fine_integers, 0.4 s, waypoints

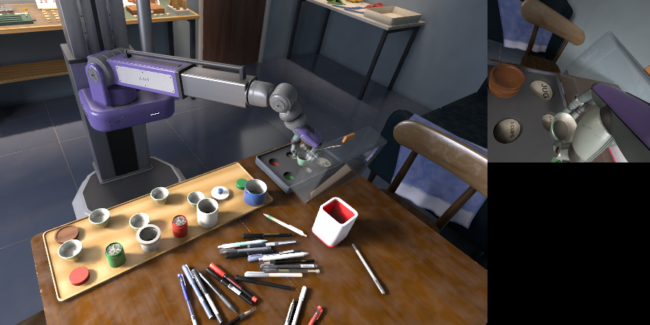R 710 426 81, 0 -1 -100, 66 75 -1, 44, tips 15 17 122, 24 76 123, 6 76 123, -8 28 65, -16 31 56. Base. Camera 1216 -217 682, -61 47 -64, 54 84 10
71035,42612,8077,11025,29396,-123,4374,1464,1693,12190,2439,7562,12329,624,7571,12265,-774,2795,6474,-1644,3053,5626,0,0,0

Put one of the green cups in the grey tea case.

71804,45074,6423,11028,29380,-10,2893,1664,3193,11890,2240,6762,12229,619,6766,12107,-790,2807,6303,-1602,3046,5755,-8,7,-4
